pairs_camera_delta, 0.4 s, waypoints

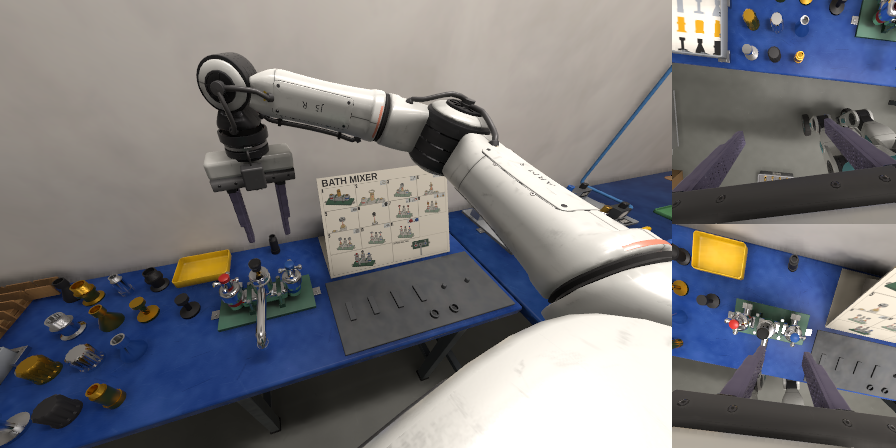R -137 14 458, 0 76 65, 94 -22 26, 60. L -436 230 131, 0 77 64, 87 -32 38, 128. Base. Head -30 40. Camera 571, 0 -77 -64

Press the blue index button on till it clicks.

R: position x=-32 y=-10 z=-35 rotation rx=+0.1 ry=+3.4 rz=+2.7 | L: position x=+0 y=-1 z=+0 | head pan=+0.1 tilt=+0.0
